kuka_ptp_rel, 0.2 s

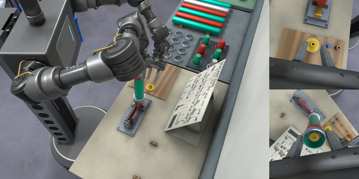R joints 116 6 -103 108 -73 22 159, 449 -36 324, 0 0 -100, -54 84 0, 60. L joints 87 24 -127 81 -30 31 -140, 520 122 79, -25 -52 -82, -90 43 0, 35. Torso joints 721. Base. Camera 472 -694 1109, -4 58 -82, 100 4 -2

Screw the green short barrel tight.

R: PTP_REL {A1 0.06, A2 0.28, A3 0.16, A4 0.44, A5 0.12, A6 -0.52, A7 0.65}
R: GRIP(70.9)
L: PTP_REL {A1 -0.02, A2 -0.05, A3 -0.01, A4 -0.09, A5 -0.01, A6 0.06, A7 0.00}
